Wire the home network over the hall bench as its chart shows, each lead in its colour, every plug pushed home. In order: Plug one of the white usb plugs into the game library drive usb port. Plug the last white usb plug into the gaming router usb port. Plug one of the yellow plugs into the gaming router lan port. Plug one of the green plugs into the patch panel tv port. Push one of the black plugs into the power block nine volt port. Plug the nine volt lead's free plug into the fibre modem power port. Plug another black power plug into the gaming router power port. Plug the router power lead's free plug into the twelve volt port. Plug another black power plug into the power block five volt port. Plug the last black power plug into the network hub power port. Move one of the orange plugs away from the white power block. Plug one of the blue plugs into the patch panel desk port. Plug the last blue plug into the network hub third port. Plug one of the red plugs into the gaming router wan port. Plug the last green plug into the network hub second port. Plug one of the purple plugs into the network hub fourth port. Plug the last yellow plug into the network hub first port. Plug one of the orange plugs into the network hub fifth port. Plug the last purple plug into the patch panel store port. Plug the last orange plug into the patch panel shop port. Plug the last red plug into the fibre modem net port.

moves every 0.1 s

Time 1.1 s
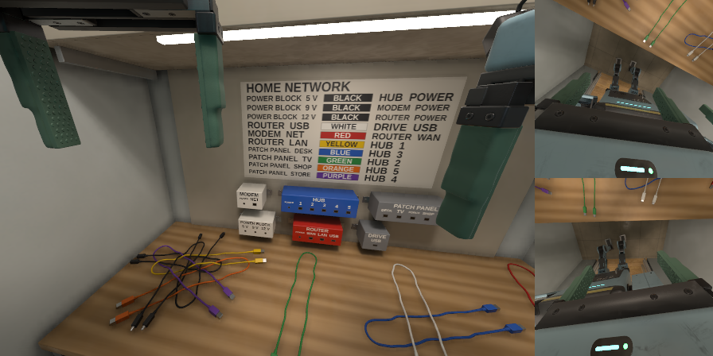C520 R551519283501600500600499503110e612485241 L474505291500600501600500504110e414488263 E498520

hold
B502497496
B508491485
B516483470
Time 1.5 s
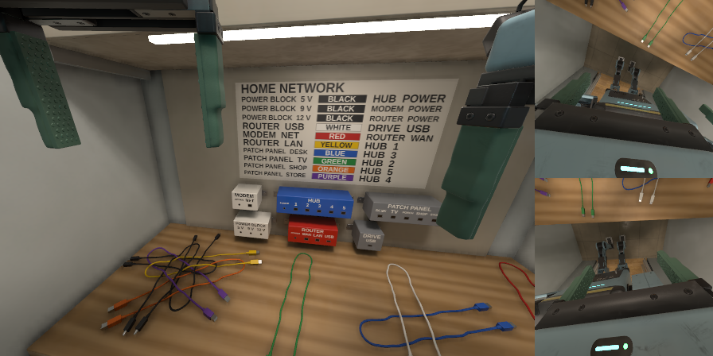C520 R551519283501600500600499503110e611486242 L474505291501600501600499504110e414488262 E498520

B523475458
B526470451
B527469449
B524471452
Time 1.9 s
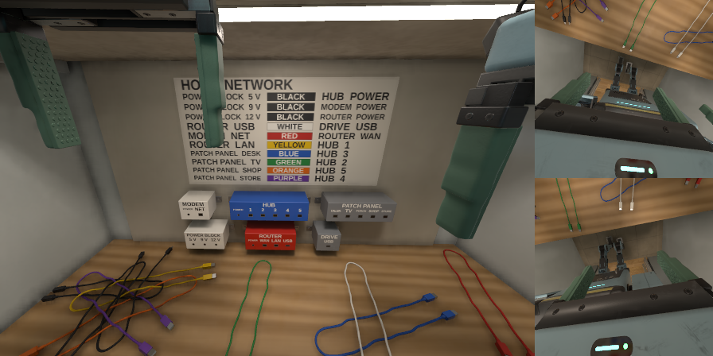C520 R551519283501600500600499503110e609485241 L474505291500600501600500504110e412488259 E498520

B520477461
B513485475
B505494490
hold
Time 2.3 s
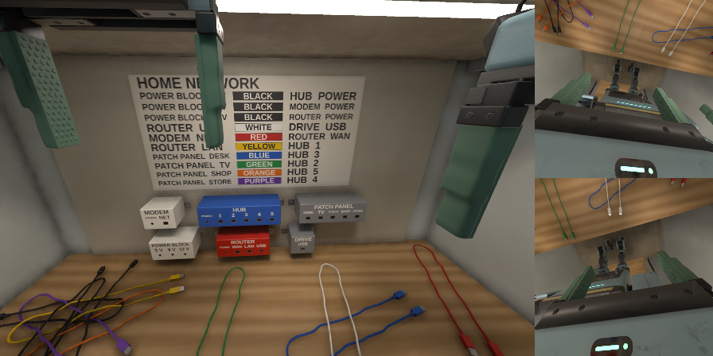C520 R551519283500600500600500503110e611485241 L474505291500600500600500504110e414487262 E498520

hold
hold
hold
hold
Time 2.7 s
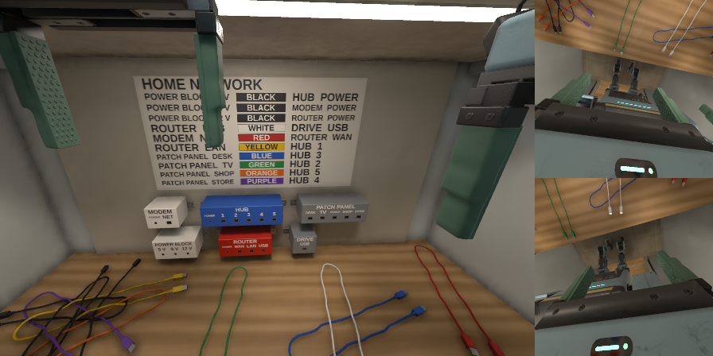C520 R551519283501600500600499503110e611485241 L474505291500600501600500504110e414488262 E498520

hold
hold
R497506498497504504497
R495513498494508509491
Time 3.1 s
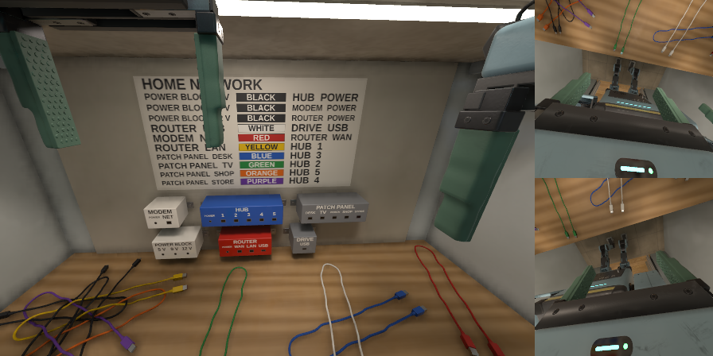C520 R550521282497600497600503499101e612486241 L474505291500600501600500504110e415488263 E498520

R492518497490513514500
R489519495488517518493
R487518494485520519500
R485515493483521520494
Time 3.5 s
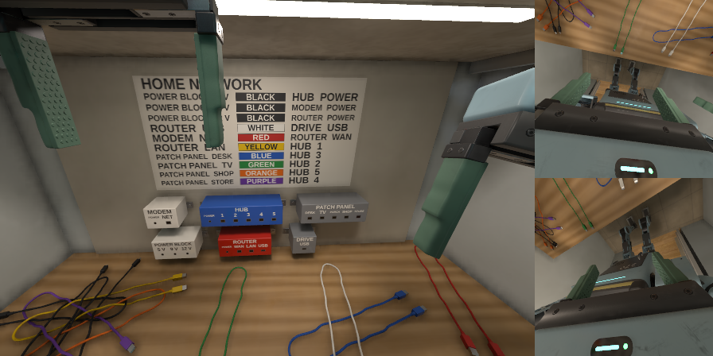C520 R545529280469593483592525471088e620493243 L474505291500600501600500504110e414488263 E498520

R484511495482522520500
R485507497482522519493
R487502499481522518500
R488499501480522518493
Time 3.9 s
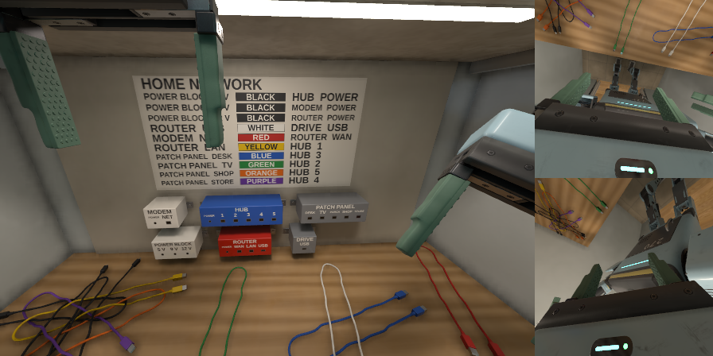C520 R538531279438574475568534435075e628502242 L474505291500600501600500504110e414488263 E498520

R489495505480522518500
R491492508480522517493
R494489511480521517500
R497487514480521517493
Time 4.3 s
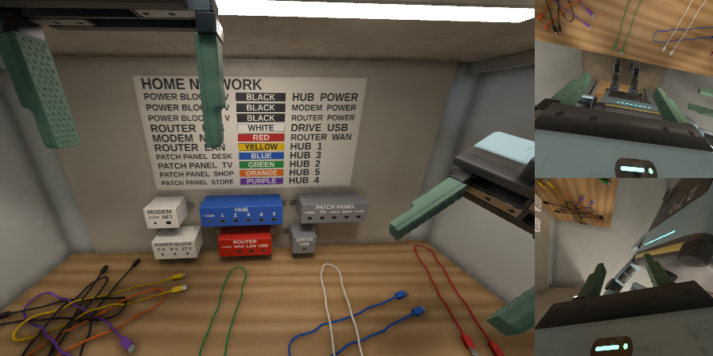C520 R535528283414548480534523409061e636511240 L474505291500600501600500504110e414488263 E498520

R500485518479521518500
R503484521479521518494
R506483524479520518500
R510482525479520518493
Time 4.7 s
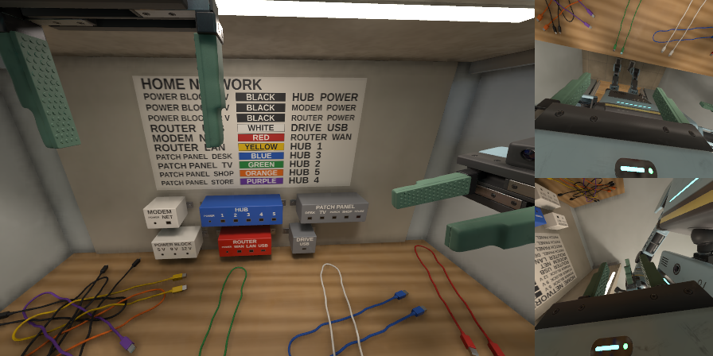C520 R536521291403523496505501400054e641521237 L474505291500600501600500504110e414488263 E498520

R514483527479520519500
R518484529479519520493
R522485531479518520500
R525486532480517520494
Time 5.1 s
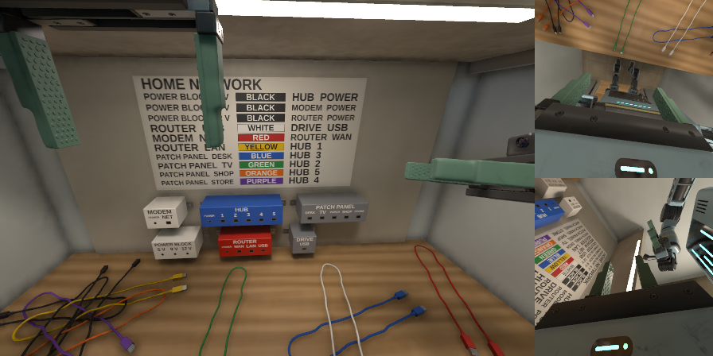C520 R544514305403495524480462410034e645532234 L474505291500600501600500504110e414488263 E498520

R528487532480517521500
R531490533479517522500
R535492532479516523500
R537495532480515524500
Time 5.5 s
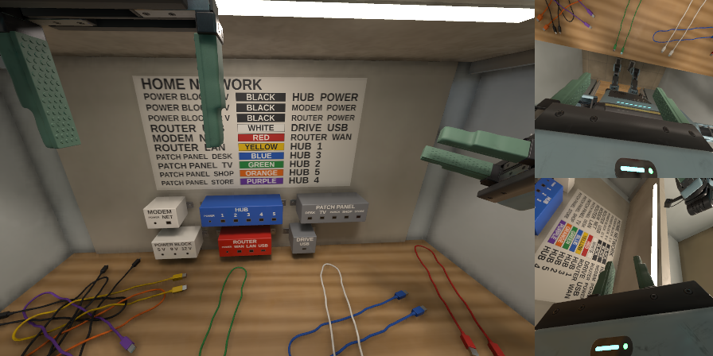C520 R558510319417476551478430432034e648542231 L474505291500600501600500504110e414488263 E498520

R539499531480514524500
R540503531480514524500
R541505529480513525500
R541510528480512525500
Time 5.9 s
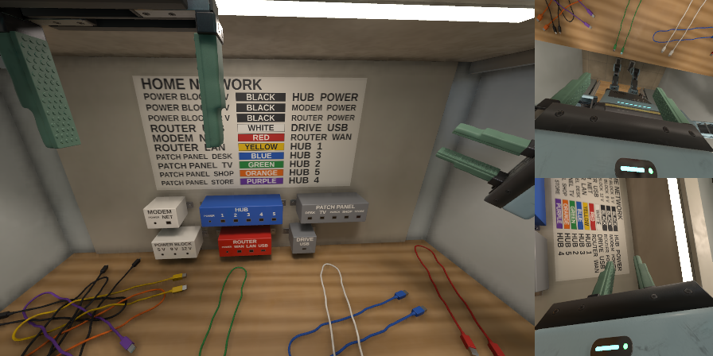C520 R575511332440470574497408460034e648551230 L474505291500600501600500504110e414488263 E498520

R540514527481512525500e498530506
R539518526481512526500e497531508 Le500500500
R536522524481511526500e496529508
R534525523481510526500e495526509
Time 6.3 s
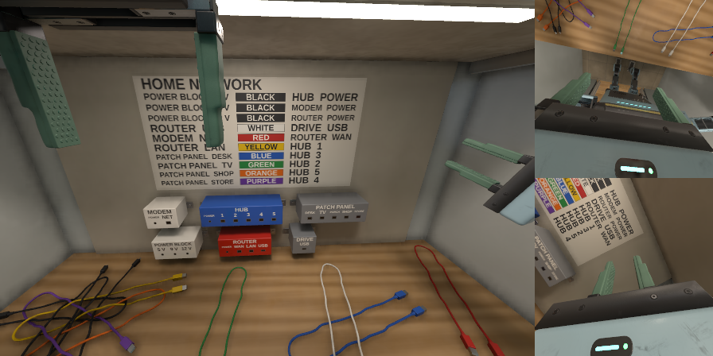C520 R591519343465475590529406486034e647563233 L474505291500600501600500504110e414488263 E498520

R530529522480509527500
R527532520480509527500
R522535519480509527500
R516537518480509526500
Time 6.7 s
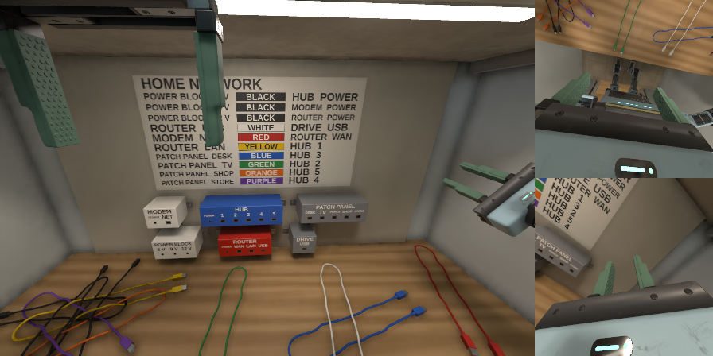C520 R602534352484494599564423506034e644573238 L474505291500600501600500504110e414488263 E498520

R510539516479509526500
R504541514478508526500
R497542511478507525500
R490542509477507524500
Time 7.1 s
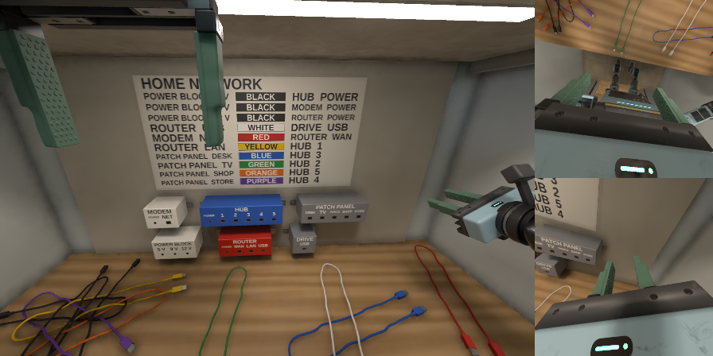C520 R603551357493522597589457517034e640580246 L474505291500600501600500504110e415487263 E498520

R483541506475507522500
R477539504474507521500
R474533500476506517500
R474526497479505513500
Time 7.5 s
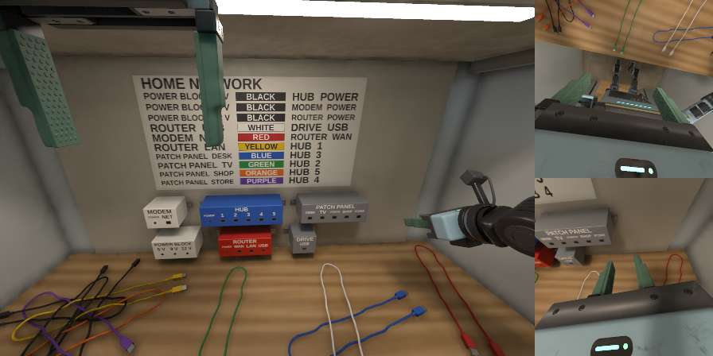C520 R594565359491550586598487517034e632583259 L474505291500600501600500504110e415487263 E498520

R479518495484504509500
R485512496488503506500
R492506498493501503500
R497502499
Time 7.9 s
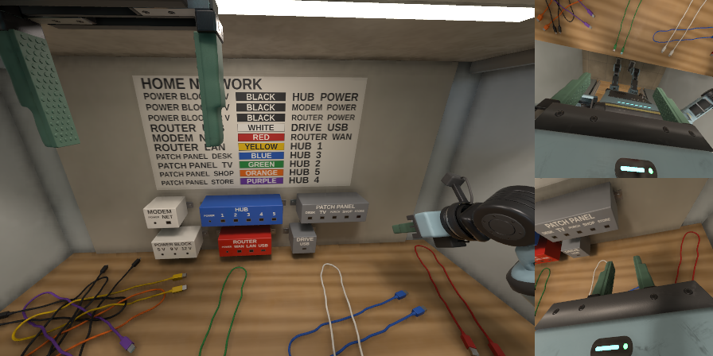C520 R587571357489565576599500514034e628584266 L474505291500600501600500504110e415487263 E498520

R500500499500500500500
hold
hold
L501500500
L503501500499500498500
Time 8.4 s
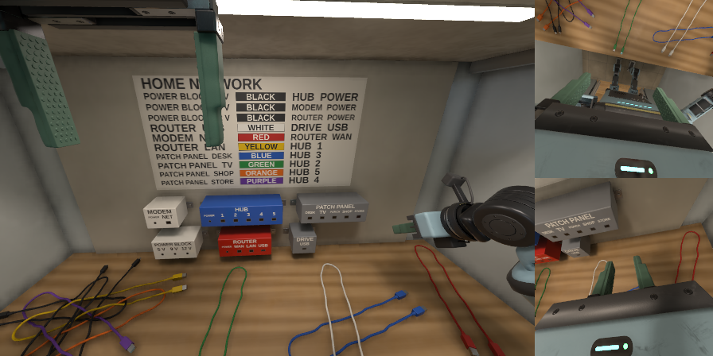C520 R587571357489564576599500514034e628584266 L475505291500600501600500504110e415487263 E498520

L506503500499499496500
L508504501498499494500
L511504500497499492500
L514504500496498490500
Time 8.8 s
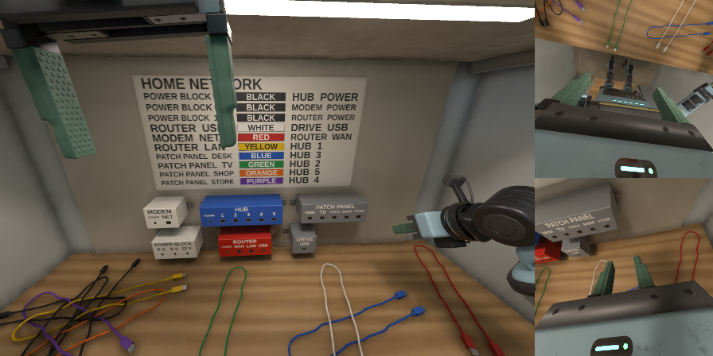C520 R587571357489564576599500514034e628584266 L478506291509600498600491505110e413489264 E498520

L517504499495497488500
L519504499494496486500
L521503498493496484500
L523500497491495483500
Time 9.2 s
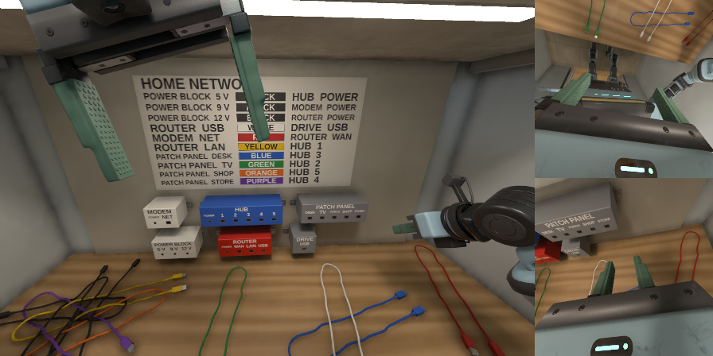C520 R587571357489564576599500514034e628584266 L485508291526596492596475511110e411493268 E498520

L524498496489494482500
L525495496487493480500
L525490497485492479500
L524486497482491478500
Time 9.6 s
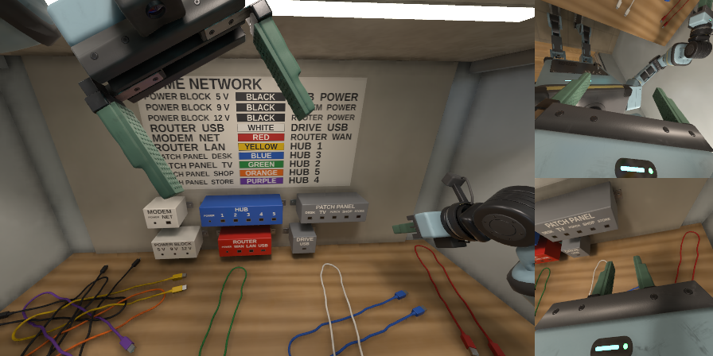C520 R587571357489564576599500514034e628584266 L497506289556580479582450528110e407500272 E498520

L522481498480490477500e488523513
L518476501478489477500e487526513
L514472504475488477500
L510469508472488477500
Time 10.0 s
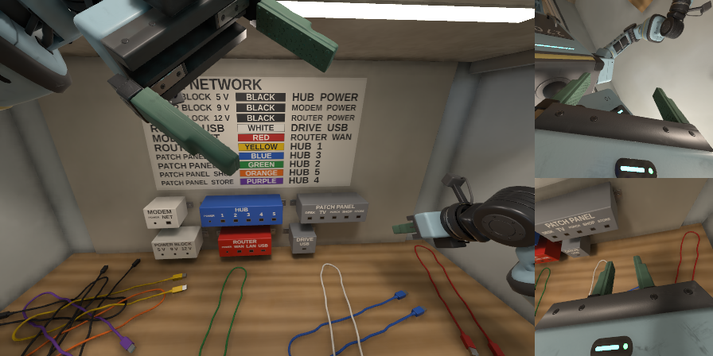C520 R587571357489564576599500514034e628584266 L505496290583547470555440558110e402510277 E498520

L505466513470488477500
L499465519468488477500
L493465525466488477500e486531507
L486467531464489477500e486533506
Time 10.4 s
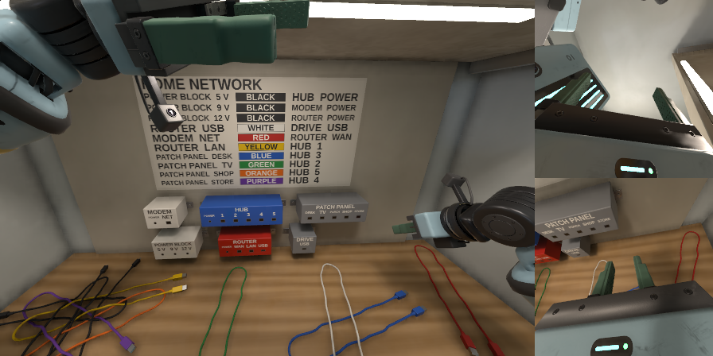C520 R587571357489564576599500514034e628584266 L506481297597502475524462589110e396521280 E498520

L480470537463489477500e487531504
L474476543461490478500e486531502
L469482547460491478500e487530500
L464489551460491478500e487529498
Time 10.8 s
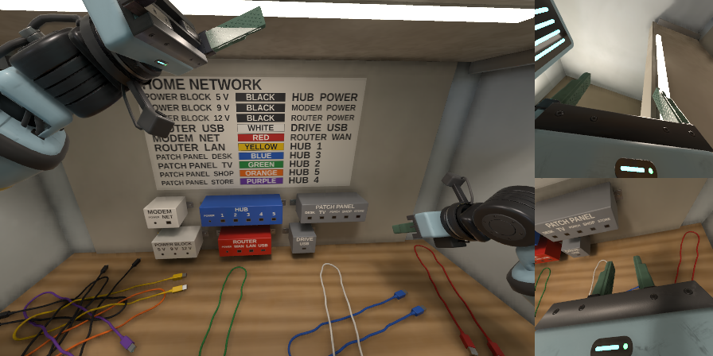C520 R587571357489564576599500514034e627584267 L497469311593464499504508600110e390532281 E498520

L448504573455492476500e486538498
L437520591452494475500
L511499483517506507500 B501500500
hold
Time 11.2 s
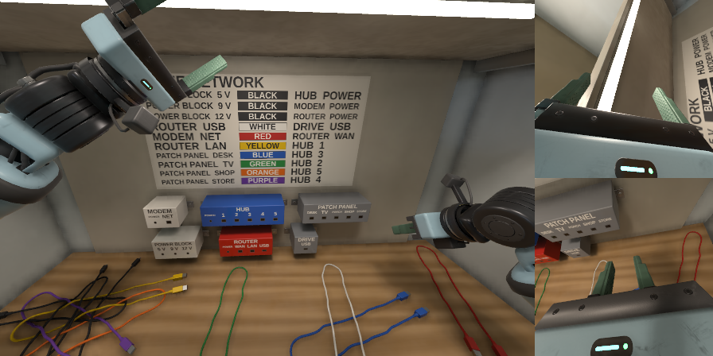C521 R587572356490565575599499514034e630583263 L488470324584451522498538593110e389538276 E498520

hold
L511498487
hold
L502499497503501505460
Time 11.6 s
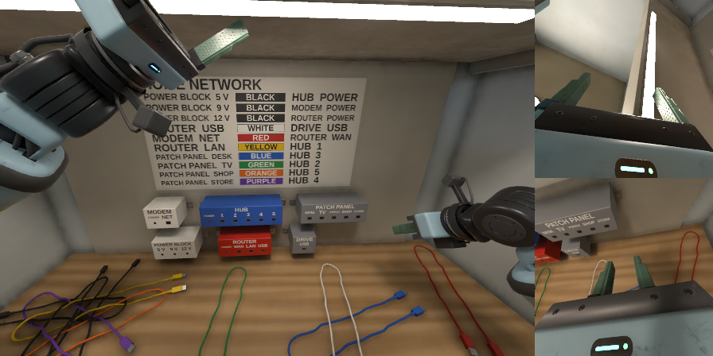C520 R587571357489564576599500514034e628584266 L493468316587452512500524597110e389538281 E498520

L503499497501501505460
L503499496502501505460
L503499497502500505460
L503499498501500505461
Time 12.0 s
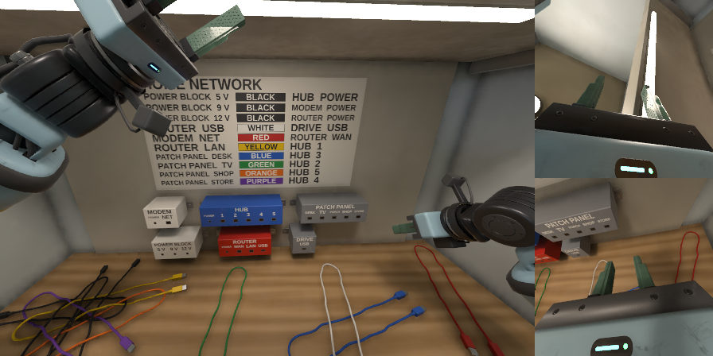C520 R587571357489564576599500514034e628584266 L493468316587452512500524597058e389538281 E498520

hold
hold
hold
L503500498502500505500
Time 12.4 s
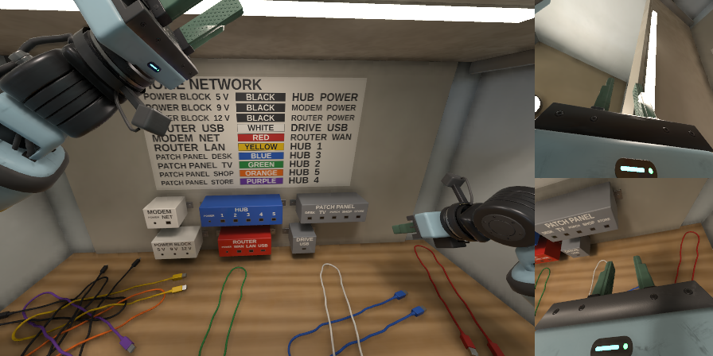C520 R587571357489564576599500514034e628584266 L493468316587452512501525597034e389538281 E498520

hold
hold
E501507
E502529
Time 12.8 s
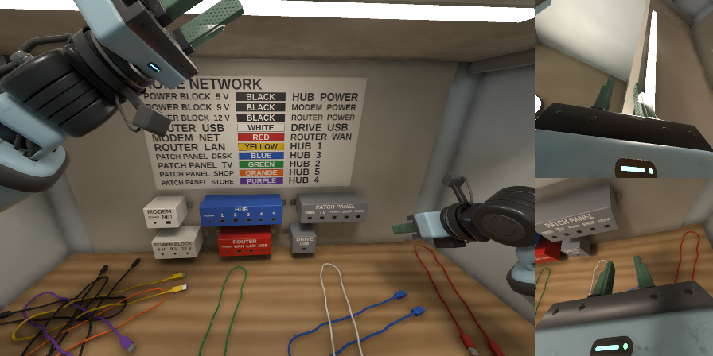C520 R587571357489564576599500514034e628584266 L493468316587452511501524597034e389538281 E498520

E504556
E506575
E506571
L503499498 E504548
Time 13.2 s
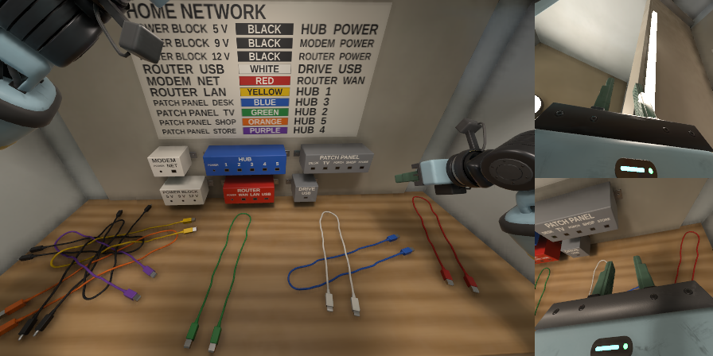C533 R589567357491564576599500512034e628579265 L494463318587452510503524597034e390534284 E499533

hold
hold
hold
hold
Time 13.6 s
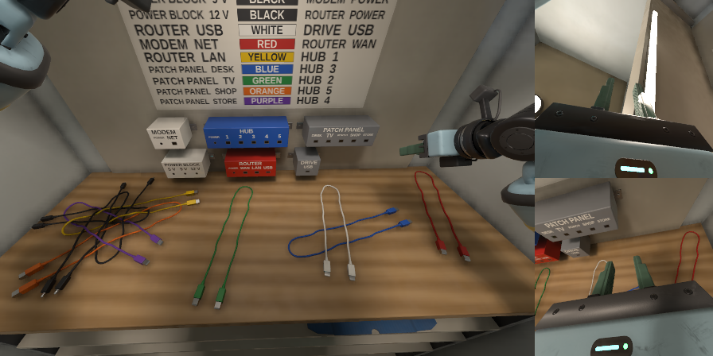C540 R591564357492564576599500511034e629577265 L495461319587452509504524597034e391532287 E500540

L503500498
hold
L503503498
L502513496
L501525496
L495533503
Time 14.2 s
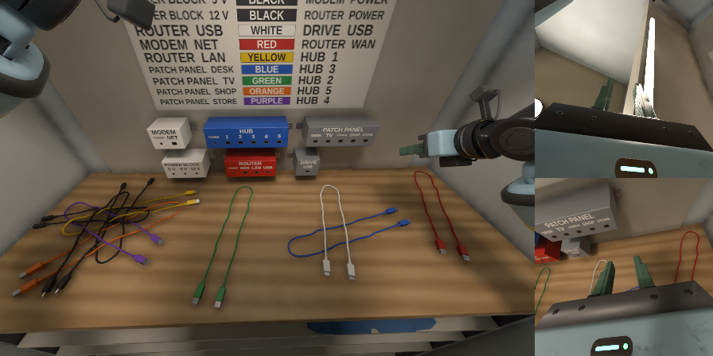C540 R591564357492564576599500511034e628577265 L495466318589454508503523597034e389534286 E500540

L489533510499499501500
L487527516494499497500
L483520521487498493500
L472513531480497488500
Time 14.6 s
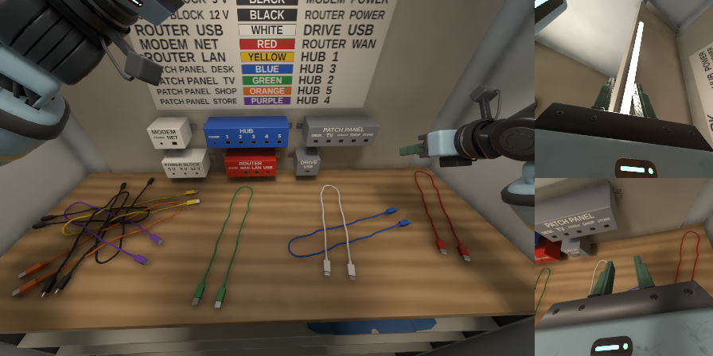C540 R591564357492564576599500511034e629577265 L490478324586452514502532595034e386546285 E500540

L458509541476496484500
L448511548473495482500
L443514550471494481500
L442516548470495480500
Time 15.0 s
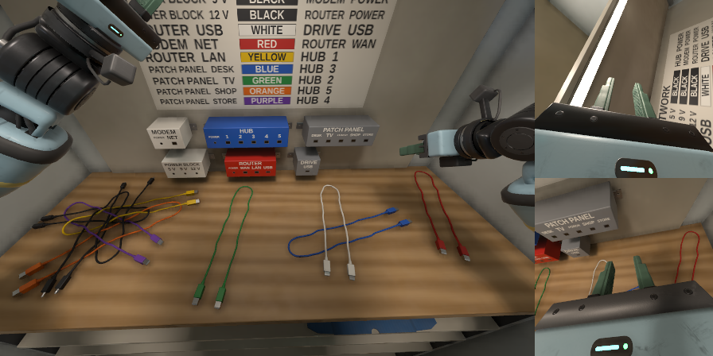C540 R591564357492564576599500511034e629577265 L469482343570442541509565576034e382559280 E500540

L442519545470495479500
L443524541470494479500
L444528538470494479500e496521488
L445532533471494478500
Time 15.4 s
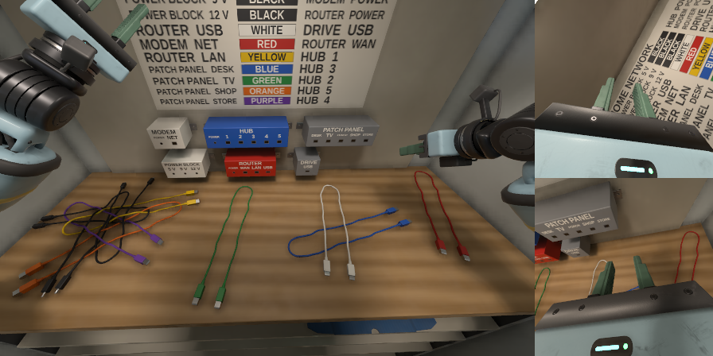C540 R591564357492564576599500511034e629577265 L444492360548449571528586543034e379568274 E500540

L448535529471494478500
L452538524471494478500
L456539518471494477500
L461542513472494477500
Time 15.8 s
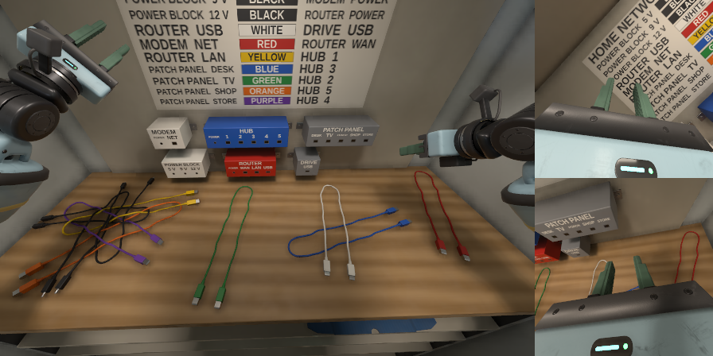C540 R591564357492564576599500511034e629577265 L423508370527471592555583510034e378574269 E500540

L465542508472493477500
L470544503472492478500
L475545498472492478500
L480548493472492478500
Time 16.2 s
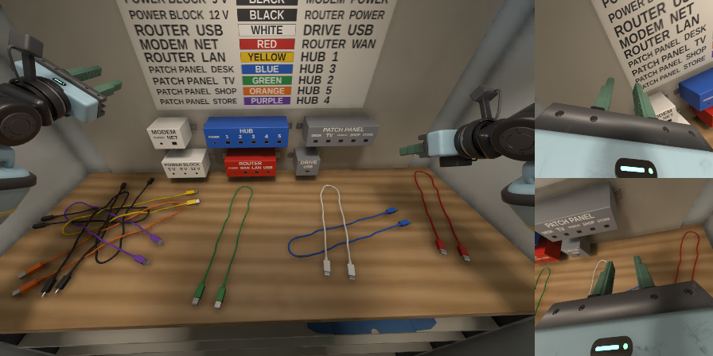C540 R591564357492564576599500511034e629577265 L410527372512505599580559488034e377576267 E500540

L484548487472491478500
L487548482471490479500
L490546478472490481500
L494542476475490484500
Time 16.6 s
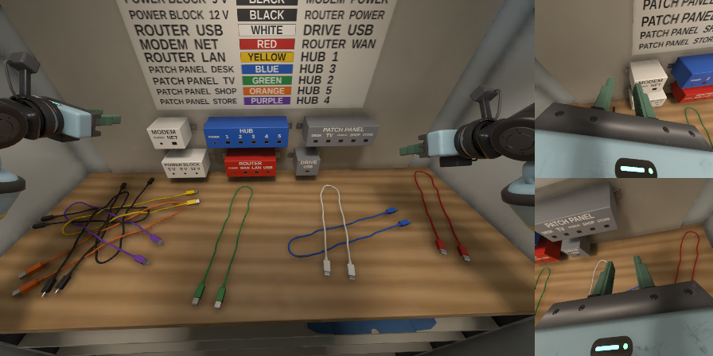C540 R591564357492564576599500511034e629577265 L404547364505542591596524484034e376578264 E500540

L496535477478491487500
L497526481483493491500
L498518486488495494500
L500509493494498497500
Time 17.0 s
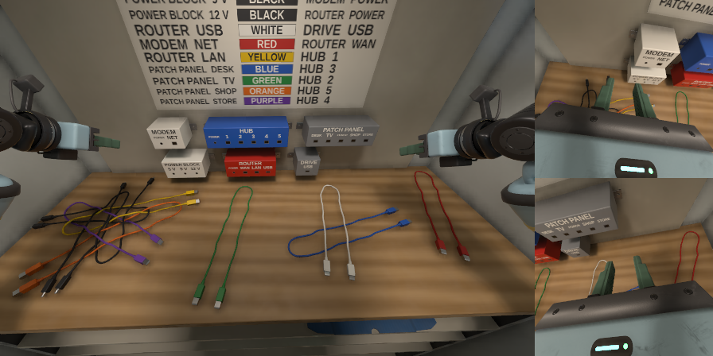C540 R591564357492564576599500511034e629577265 L402559356503562578599506491034e375578263 E500540

L500503498498499499500
hold
hold
R496503497497495500500
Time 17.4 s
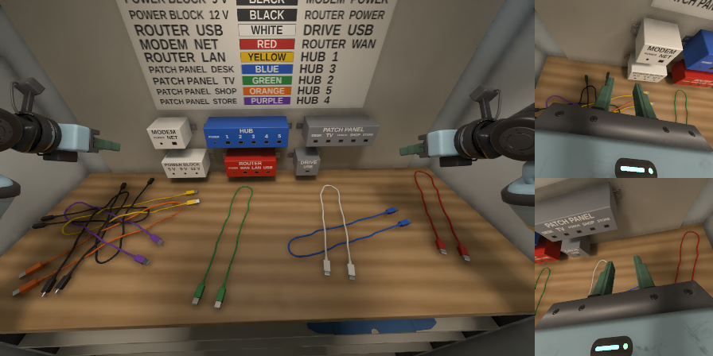C540 R591564357492564576599500511034e629577265 L402560355503564577600505492034e375578263 E500540

R490507494495488499500
R486510490492482498500
R482513487490478497500
R480515485488474495500
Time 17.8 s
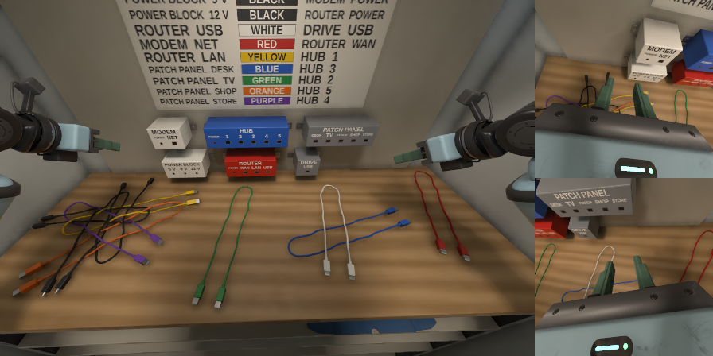C540 R585568353477573565594499535034e629576265 L402560356503564577600505492034e375578263 E500540

R479517483488472494500
R478516482489471493500
R479516482491470493500
R479516482493469493500
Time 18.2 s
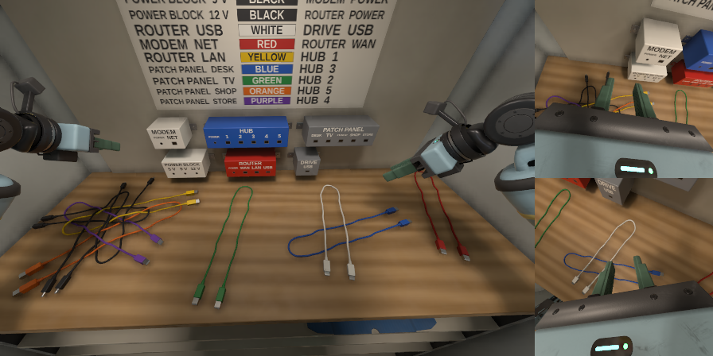C540 R576575345462584538571499571034e626574269 L402560356503564577600505492034e375578263 E500540

R479517483495469494500
R479517483497469494500e494497508
R479516482498468495500e497494507
R479515482499468497500e496496507
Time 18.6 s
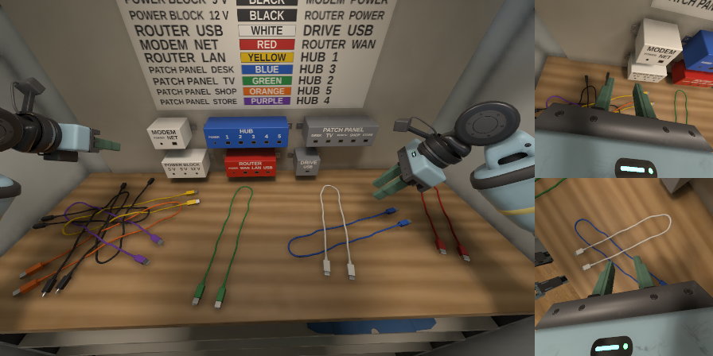C540 R567583338458590514530499595034e624573273 L402560356503564577600505492034e375578263 E500540

R479516483499469498500e496496507
R479516483500469500500e494498507 L500499500
R480516482500468501500e494499507
R480516482500468503500e493499508
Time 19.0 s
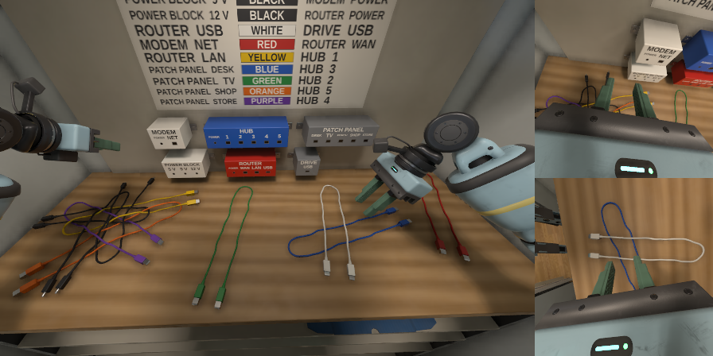C540 R558590330457590493483500599034e621572276 L402560356503564577600505492034e375578263 E500540

R480515483499468504500e492497509
R480514482498469505500e490496511
R480514482497469506500e489495512
R481514482495469506500e487494515
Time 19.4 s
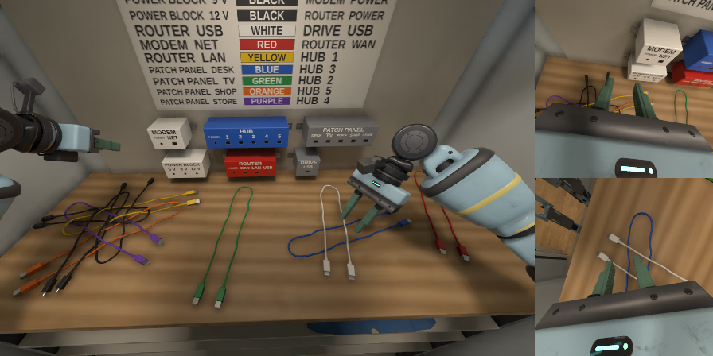C540 R550596322459586470440500580034e617571281 L402560356503564577600505492034e375578263 E500540

R482514483494470507500e485491517
R482514483492470507500e482488518
R484512483491471506500e478486520
R486511485492474504500e478488519
